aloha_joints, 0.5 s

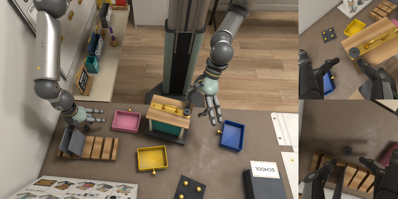R joints 50 53 -76 61 -62 -11 -25, 499 -478 849, -1 0 -100, -46 89 0, 56, tips 0 -38 145, 23 103 129, 0 35 147, -23 99 133. L joints -14 -1 -28 119 16 -71 49, 460 15 984, 51 -28 -81, -69 -70 -20, 44, tips 0 32 145, 23 -101 131, 0 -30 147, -23 -102 129. Torso joints 928. Base. Camera 821 -118 1661, -50 -7 -86, -7 100 -3
[-0.246, -0.026, -0.489, 2.083, 0.285, -1.234, 0.855, 0.35, 0.000, 0.032, 0.145, 0.023, -0.101, 0.131, 0.000, -0.030, 0.147, -0.023, -0.102, 0.129, 0.865, 0.926, -1.328, 1.070, -1.077, -0.194, -0.431, 0.44, 0.000, -0.038, 0.145, 0.023, 0.103, 0.129, 0.000, 0.035, 0.147, -0.023, 0.099, 0.133, 0.928, 0.000, 0.000, 0.000]

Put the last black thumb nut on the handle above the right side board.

[-0.246, -0.028, -0.485, 2.082, 0.282, -1.235, 0.855, 0.35, 0.000, 0.032, 0.145, 0.023, -0.103, 0.128, 0.000, -0.030, 0.147, -0.023, -0.103, 0.129, 0.840, 0.893, -1.343, 0.993, -1.029, -0.171, -0.482, 0.32, 0.000, -0.030, 0.145, 0.023, 0.103, 0.129, 0.000, 0.027, 0.147, -0.023, 0.103, 0.128, 0.928, 0.000, 0.000, 0.000]
